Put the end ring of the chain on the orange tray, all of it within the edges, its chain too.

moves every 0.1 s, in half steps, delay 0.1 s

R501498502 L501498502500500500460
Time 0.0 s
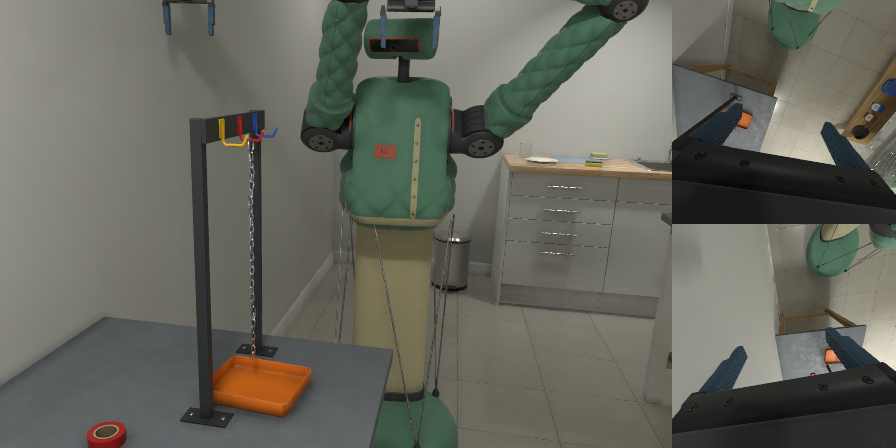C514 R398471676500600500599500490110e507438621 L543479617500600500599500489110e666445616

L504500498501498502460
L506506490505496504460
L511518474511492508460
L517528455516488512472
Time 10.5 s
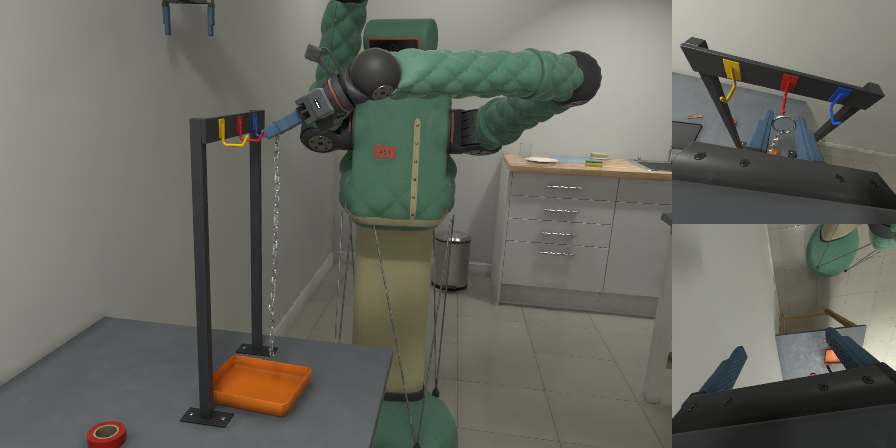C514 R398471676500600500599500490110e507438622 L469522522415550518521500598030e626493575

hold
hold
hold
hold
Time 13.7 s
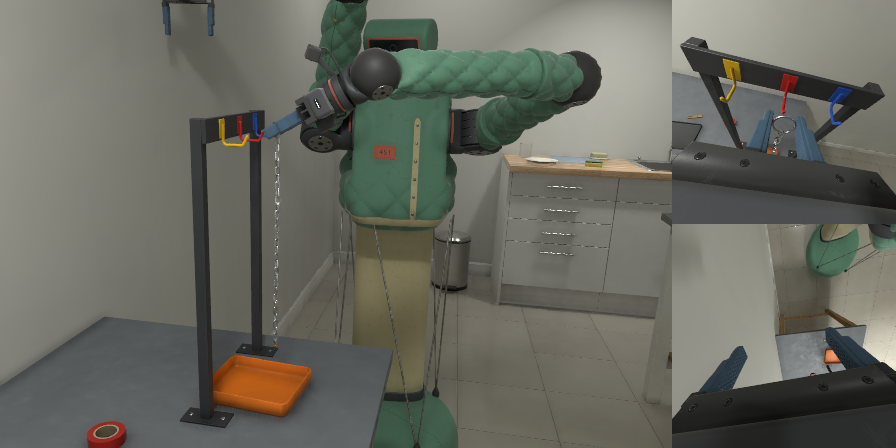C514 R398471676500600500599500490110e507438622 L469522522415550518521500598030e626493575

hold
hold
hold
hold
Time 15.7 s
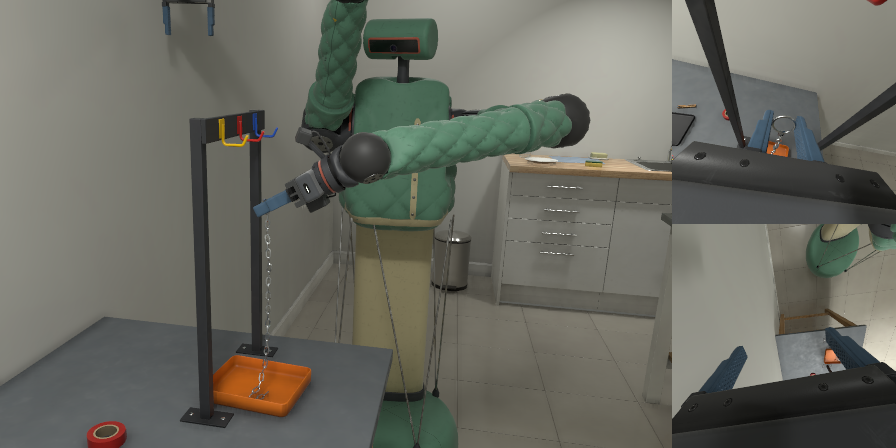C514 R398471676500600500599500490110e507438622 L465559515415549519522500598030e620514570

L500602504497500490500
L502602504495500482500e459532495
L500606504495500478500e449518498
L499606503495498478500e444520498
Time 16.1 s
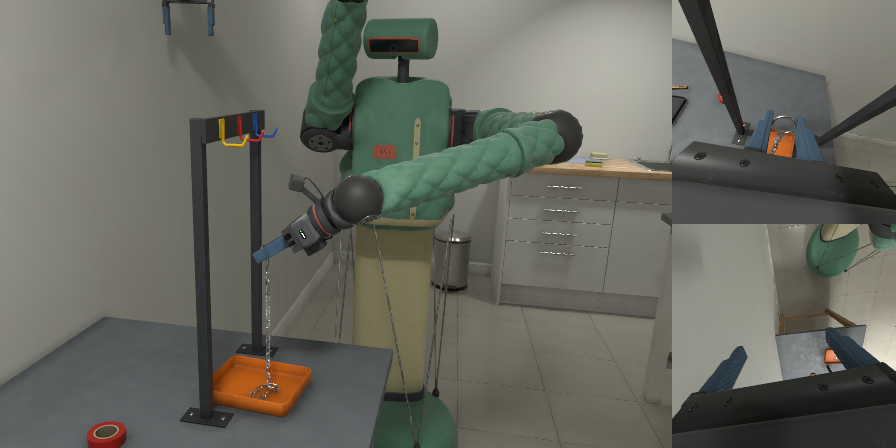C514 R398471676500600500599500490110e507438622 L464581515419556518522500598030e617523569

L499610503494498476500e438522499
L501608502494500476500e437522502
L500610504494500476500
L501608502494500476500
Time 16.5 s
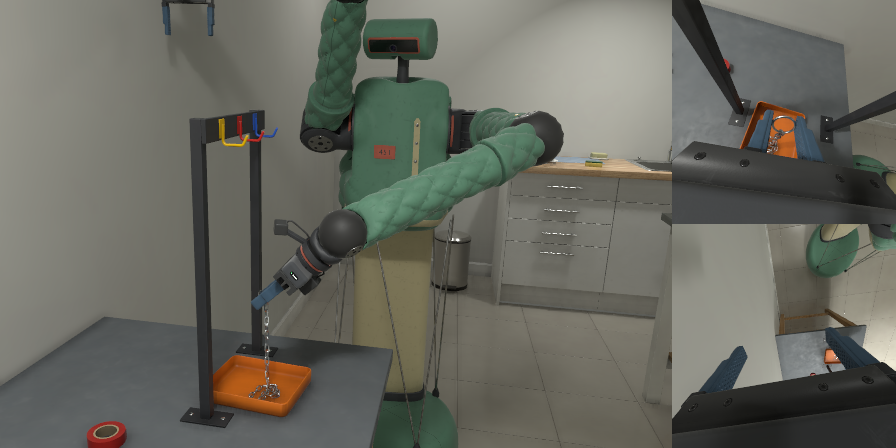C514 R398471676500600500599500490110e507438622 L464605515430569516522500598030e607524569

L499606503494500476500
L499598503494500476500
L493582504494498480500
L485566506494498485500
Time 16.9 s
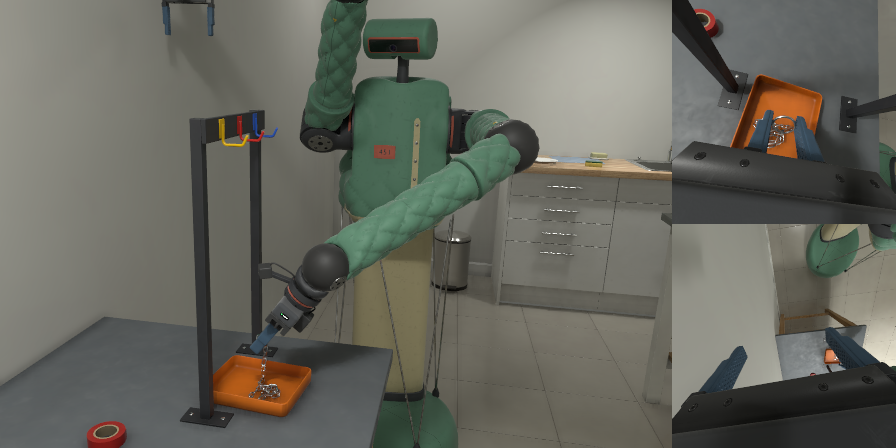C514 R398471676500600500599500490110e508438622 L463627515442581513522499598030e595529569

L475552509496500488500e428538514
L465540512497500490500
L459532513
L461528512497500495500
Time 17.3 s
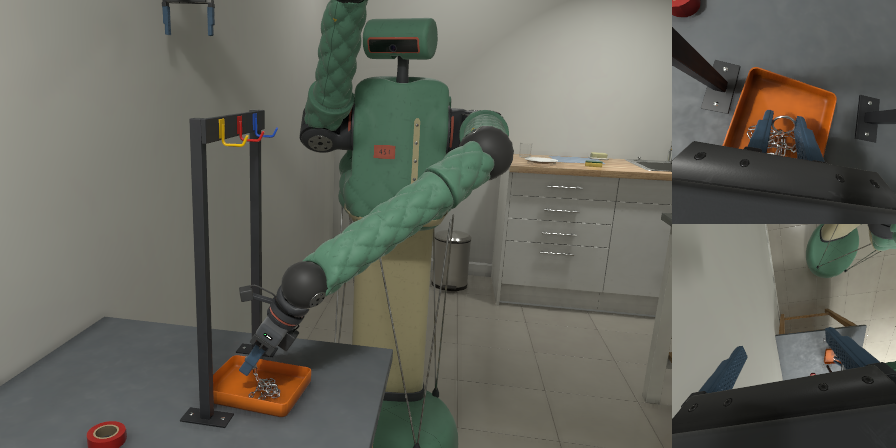C514 R398471676500600500599500490110e508438622 L457638517449585511522500598030e583533571

L471524509
L479518507499500498500
L489516506
L494514506
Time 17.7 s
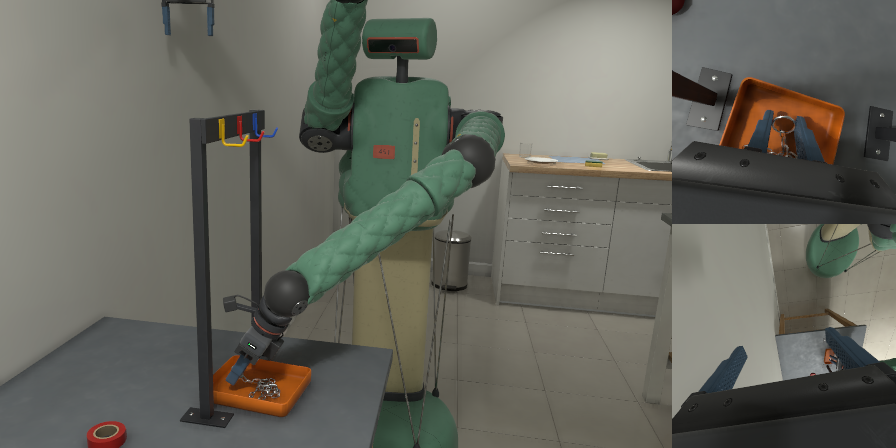C514 R398471676500600500599500490110e508438622 L451644518451586511522500598030e574538574

hold
hold
hold
hold
L503496501500500500514
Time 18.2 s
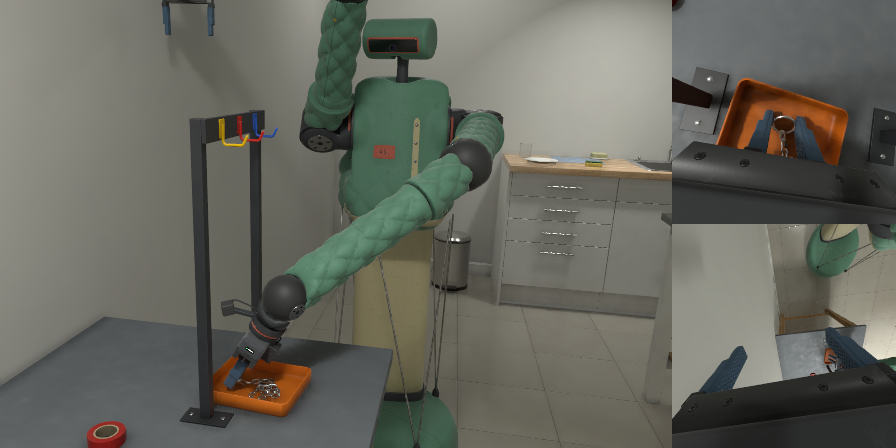C514 R398471676500600500599500490110e508438622 L450646518451586511522500598030e573540574

hold
hold
L502496504
hold
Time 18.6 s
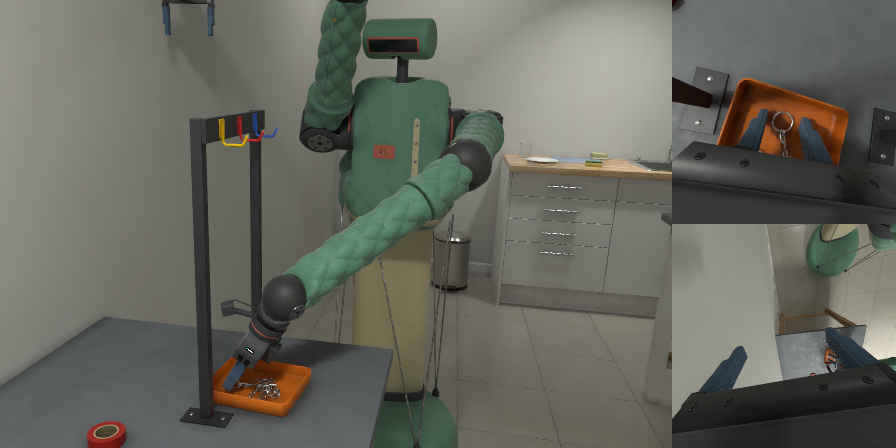C514 R398471676500600500599500490110e508438622 L450646518451586511522500598044e573540574

hold
L504494503
L507486501
L515472499
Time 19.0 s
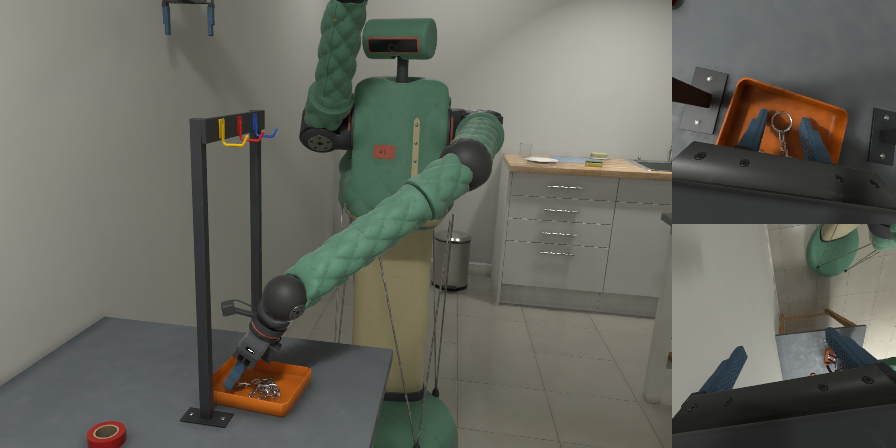C514 R398471676500600500599500490110e508438622 L450646518451586511522500598044e573540574

L526450498
L536430495
L544410493e539448493
L548402492e540440494
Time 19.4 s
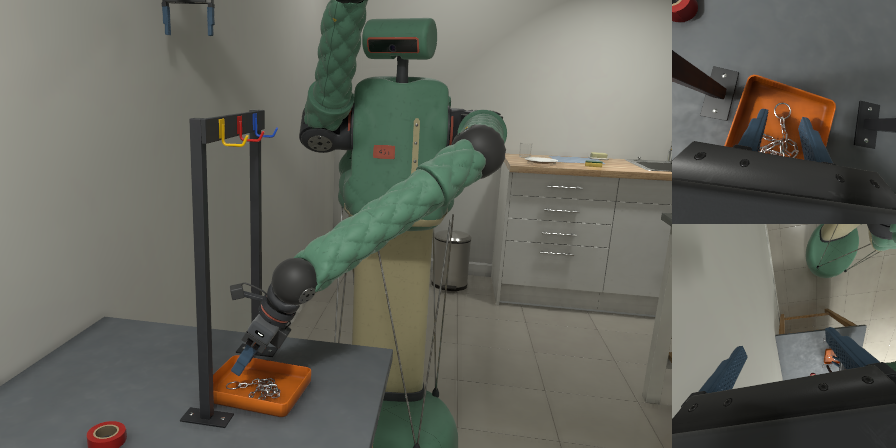C514 R398471676500600500599500490110e508438622 L456635517451586511521500598044e579532572

L545404492
L540418494
L529440496
L519462497
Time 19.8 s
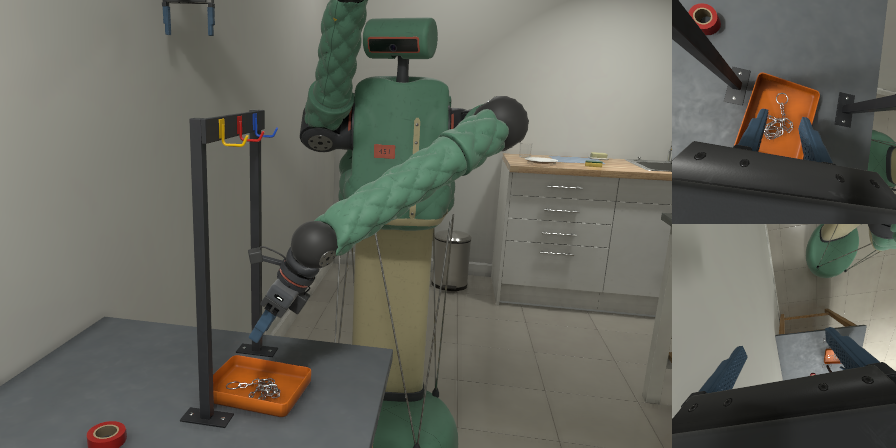C514 R398471676500600500599500490110e508438622 L464617515451586511521500598044e589517571

L510482502
R502498504
hold
hold
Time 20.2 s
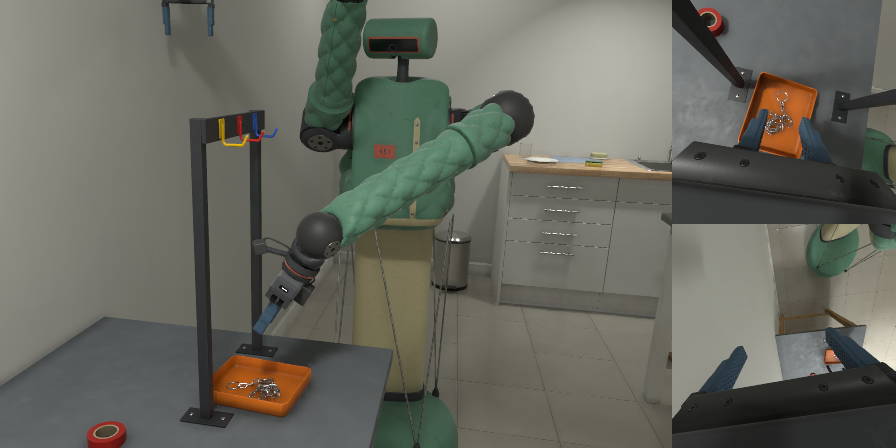C514 R398471676500600500599500490110e508438622 L466614515451586511522500598044e592514571

hold
L503496501
R504496503
hold
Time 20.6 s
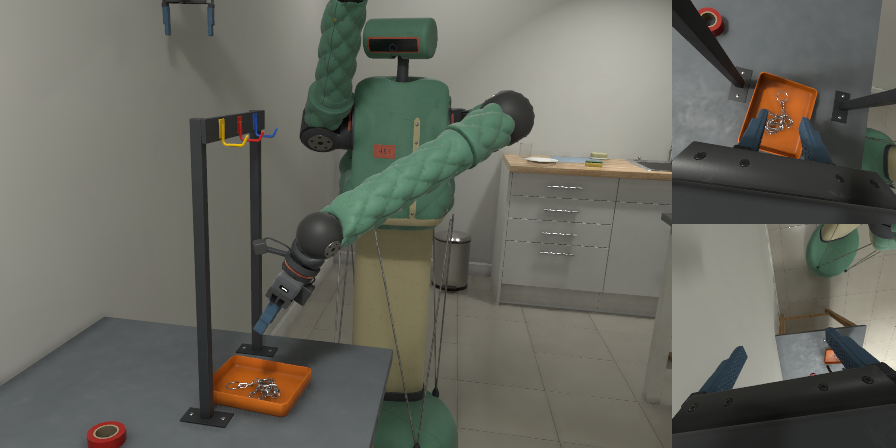C514 R398471676500600500599500490110e508438622 L466614515451586511522500598044e592514571

hold
hold
hold
hold
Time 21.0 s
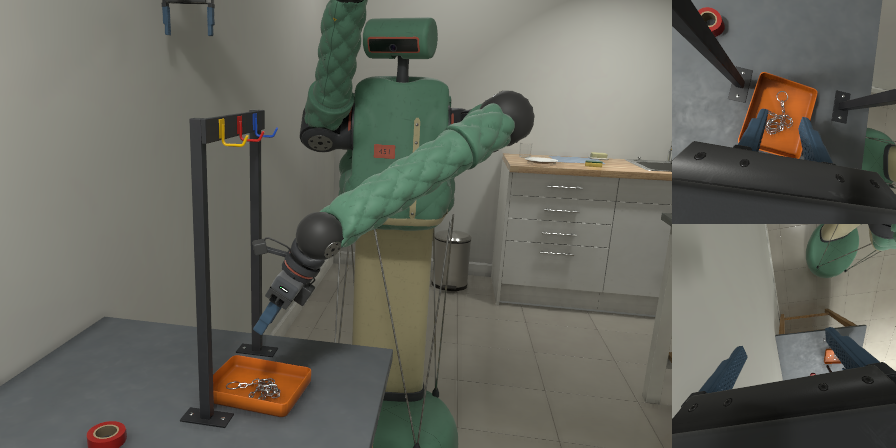C514 R398471676500600500599500490110e508438622 L466614515451586511522500598044e592514571

done
